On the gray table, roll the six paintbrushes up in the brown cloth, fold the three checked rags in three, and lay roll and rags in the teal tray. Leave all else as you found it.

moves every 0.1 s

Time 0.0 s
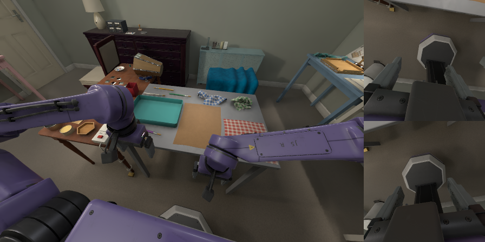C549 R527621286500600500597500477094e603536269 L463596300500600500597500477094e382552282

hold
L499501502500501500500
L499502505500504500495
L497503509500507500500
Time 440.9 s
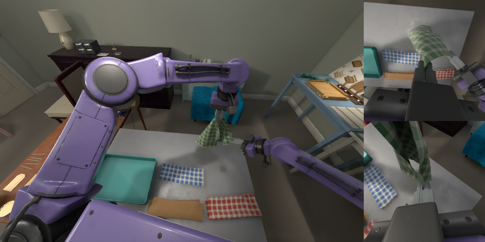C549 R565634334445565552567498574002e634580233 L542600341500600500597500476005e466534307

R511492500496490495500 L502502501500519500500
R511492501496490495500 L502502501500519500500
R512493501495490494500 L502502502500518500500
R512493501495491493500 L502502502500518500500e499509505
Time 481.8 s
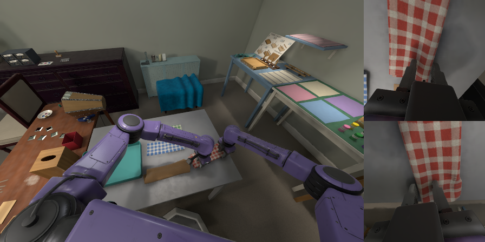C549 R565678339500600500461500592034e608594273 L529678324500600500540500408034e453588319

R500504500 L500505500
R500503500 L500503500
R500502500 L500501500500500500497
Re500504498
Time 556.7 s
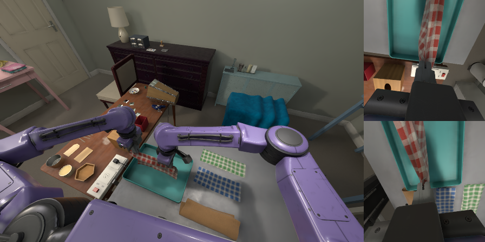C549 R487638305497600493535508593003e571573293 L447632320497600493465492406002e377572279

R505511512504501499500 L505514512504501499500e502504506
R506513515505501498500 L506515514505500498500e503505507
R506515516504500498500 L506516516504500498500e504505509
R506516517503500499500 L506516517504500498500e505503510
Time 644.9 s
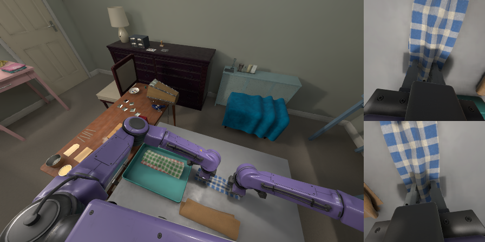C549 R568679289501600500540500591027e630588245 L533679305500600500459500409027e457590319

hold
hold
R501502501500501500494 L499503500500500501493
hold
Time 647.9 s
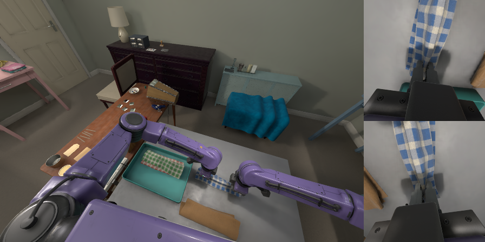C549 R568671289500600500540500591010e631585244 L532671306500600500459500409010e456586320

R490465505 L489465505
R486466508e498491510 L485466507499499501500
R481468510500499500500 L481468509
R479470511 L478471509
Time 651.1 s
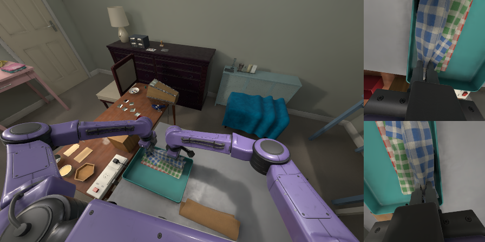C549 R493661324500600500535500594010e569587292 L456662338500600499465499406010e390575298

L500501500
hold
hold
R500497500 L500497500
R500493500e501500500 L500493500
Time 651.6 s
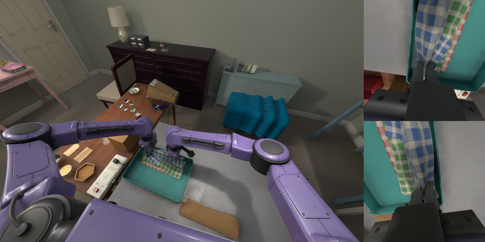C549 R493661324500600500535500594010e569587292 L456661338500600499465499406010e390575298

R500488500 L501487500
R501485500 L501483500
R501480501 L502479501501500500500
R501476502500500499500 L501475502
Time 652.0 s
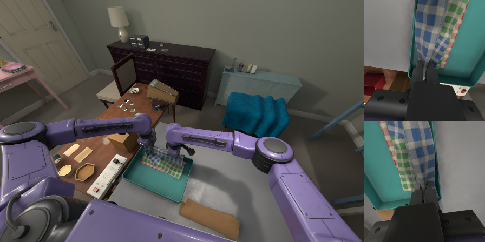C549 R493657324499600500535500594010e570585292 L457657338500600500465500406010e389573297

R501473503e501486502 L502473503
R501473504 L502473504
R502476504 L502476505
R502479505 L502479505e500497500
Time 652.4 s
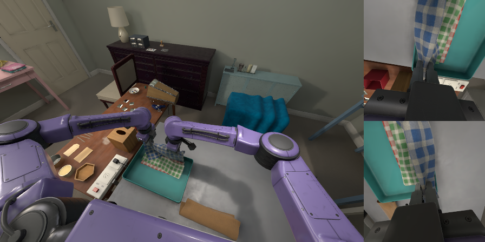C549 R494646326500600500535500594010e570580293 L457646339500600500465500406010e388571297

R502485504 L502484504
R501489503 L501489503
R501493502 L501494502
hold
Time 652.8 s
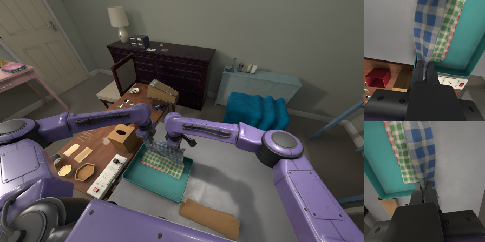C549 R494643327500600500535500594010e570577293 L458643340500600500465500406010e388570297

hold
L500499500500501499500
hold
hold
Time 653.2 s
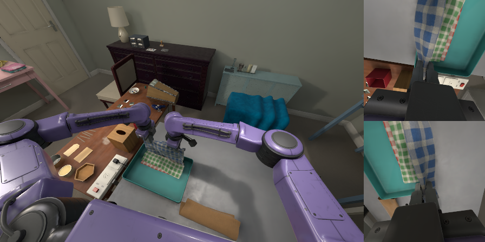C549 R494643327500600500535500594010e570577293 L458642341500600500465500406010e388570296

hold
hold
hold
hold
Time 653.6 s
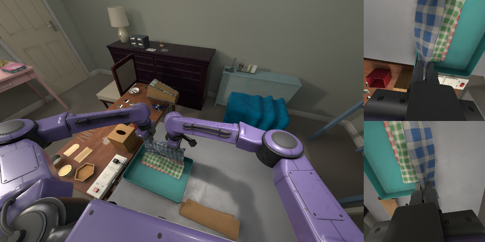C549 R494643327500600500535500594010e570577293 L458642341501600500465500407010e388570296

hold
hold
hold
hold
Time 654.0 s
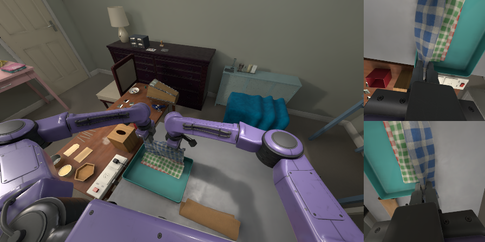C549 R494643327500600500535500594010e571577293 L458642341501600500465500407010e388570296

hold
hold
hold
hold
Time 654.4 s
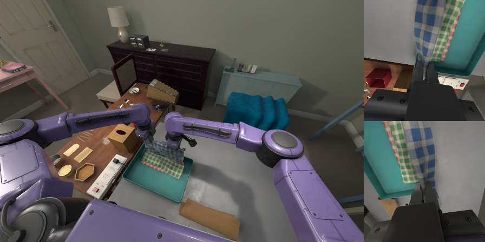C549 R494643327500600500535500594010e571577293 L458642341501600500465500407010e388570296

hold
hold
R500500501 L501500501
R501501502 L502501503
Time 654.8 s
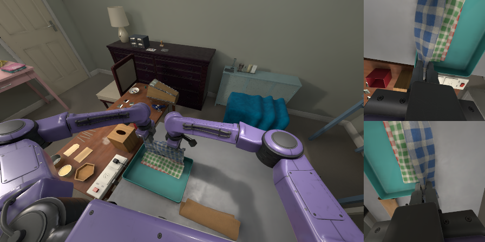C549 R494643327500600500535500594010e570577293 L458642341500600500465500407010e388570297

R502501504 L503502505
R503502506 L503502508500499501500
R503502509 L504502510
R503503509500500501500 L504503511
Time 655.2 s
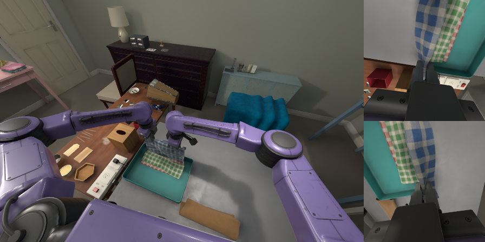C549 R495643329500600500535500594010e570577293 L459643344500600500465500406010e390570299

R502506505e499508500 L503506507
R500509501 L501509502
R498511496 L499511496
R497511492 L497511493
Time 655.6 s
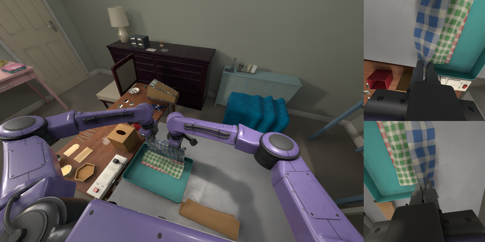C549 R495647329500600500535500594010e570580293 L459647344500600500465500406010e391570300

R496510490 L496510491
R497510490 L496510490
R497510491 L497510490
R497510490 L497510490
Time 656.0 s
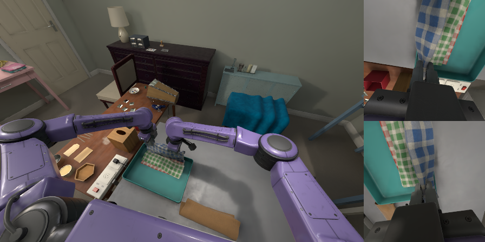C549 R494650327500600500535500594010e570581293 L458650341500600500465500406010e390572299

R496510490 L497510490
R496510490e500507499 L496510490
R496510490e499508499 L496510490
R497510490 L496510490
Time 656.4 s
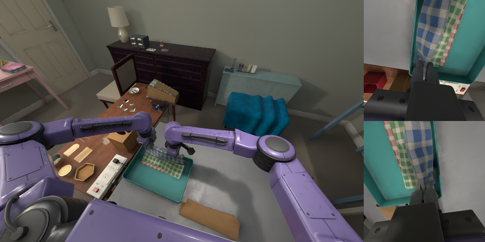C549 R493654323500600500535500594010e570583292 L457654337500600500465500406010e388573297

R497510491 L497510490
R497511491 L497511491
R497511492 L497511491
R497511492 L497511492
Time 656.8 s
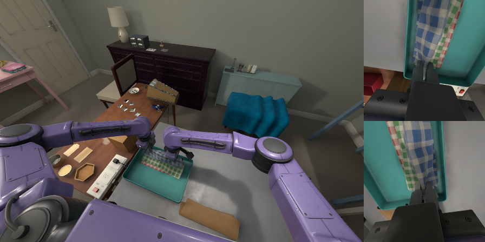C549 R492658320500600500535500594010e569585292 L455658334500600500465500406010e387574295

R497512492 L497511492
R497512492 L497511492
R498512493e497509499 L497512492
R498511494e499510498 L497512492
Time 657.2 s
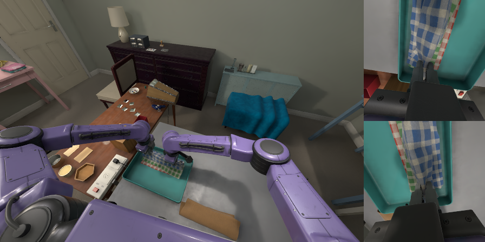C549 R491662317500600500535500594010e569587292 L454662332500600500465500406010e386575294

R498511494 L498511494
R498509496 L498510495
R499508497 L499508496
R500506498 L499506498
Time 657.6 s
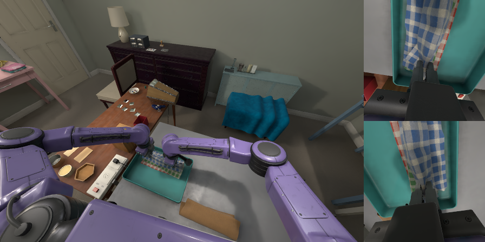C549 R490665316500600500535500594010e568589291 L454665330500600500465500406010e386576294

L500503499
hold
R500500500
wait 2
R500498499 L500498499
R500496499 L500495499499500500500
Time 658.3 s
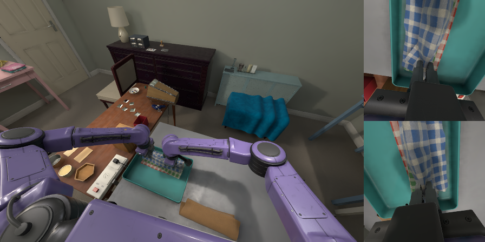C549 R490666315500600500535500594010e568590291 L454666330500600500465500406010e386576294

R500492499499500500500 L499492498
R500489499 L499489498e498501496
R499486498498500500500 L499486498498500501500
R499484498498500501500 L499484497
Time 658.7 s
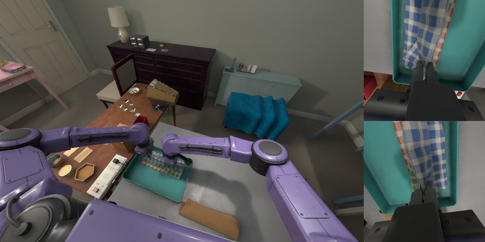C549 R490662315500600499535501594010e568588292 L453662329499600499465499406010e385576293

R499482498498500501500 L499482497497500501500
R499482497498500501500e503494501 L499482497
R499482496497500501500 L498482495497500501500
R498483494497500501500 L497483494497500501500
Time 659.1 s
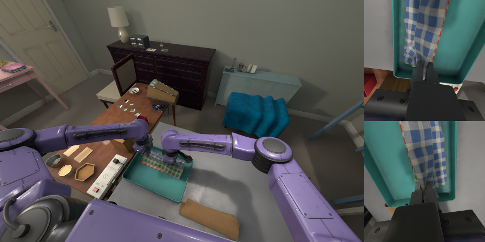C549 R489656314498600496535504594010e569585292 L453656328499600496465496406010e384574292

R497484492497500501500 L496484491497500501500
R496485489497500501500 L496485490497500501500
R496486488497500501500 L496486488497500501500
R496486487496500501500 L496486488496500501500
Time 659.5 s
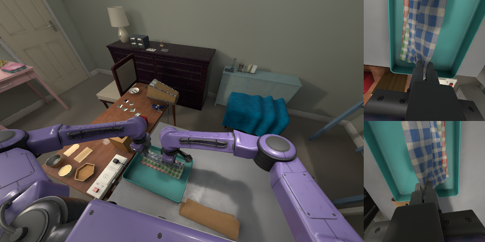C549 R488651311497600493535508593010e570582293 L452651325497600492465492406010e383573289

R495486488496500501500e499495501 L496486487496500502500
R495486488496500501500e501498500 L495487487496500502500
R494488486497500501500 L495488486497500502500
R494491484497500501500 L494491485496500501500
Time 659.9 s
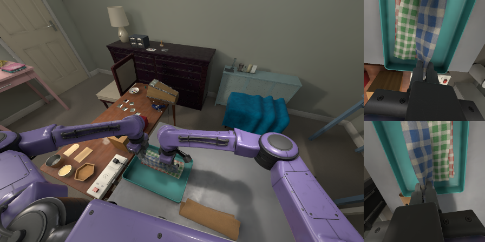C549 R487646307496599488535512593010e570580293 L450646321496599488466488407010e381572287

R494495483497500501500 L494495483496500501500
R494498482496500501500 L493498483496500501500
R494500482496500502500 L494500482497500502500
R493501482496500502500 L494501482497500502500
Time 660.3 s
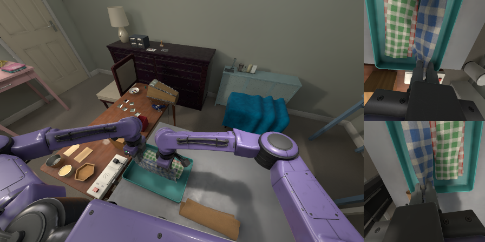C549 R484645300494599484534517592010e569580293 L448644314494599484466483408010e379572283

R493501482e497505500 L494501482497500501500
R494502482497500501500e496505500 L493501482497500501500
R494504483497500501500e499508499 L493504483497500501500
R495507486497500501500 L495507486497500501500
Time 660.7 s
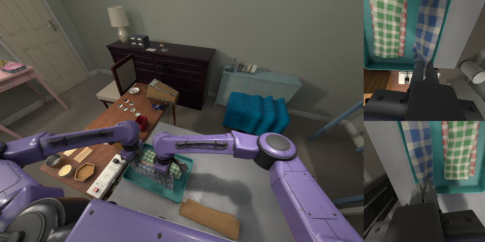C549 R482645294493598480534521592010e569581293 L445645308493598481466479408010e377573280

R498511493 L498511493
R501513501 L501513501
R503513508 L503513508
R504512512 L504512512
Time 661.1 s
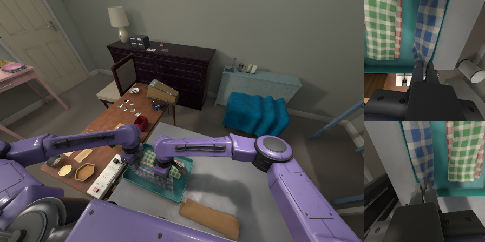C549 R482649293492597479534523591010e568584293 L445649307492597479466477409010e378574281

R505512514501500500500 L505512513501500500500
R506512514502500499500 L505512514502500499500
R506512513503500499500e500506499 L506512513503500499500
R505512513503500499500e502508498 L506512513503500499500
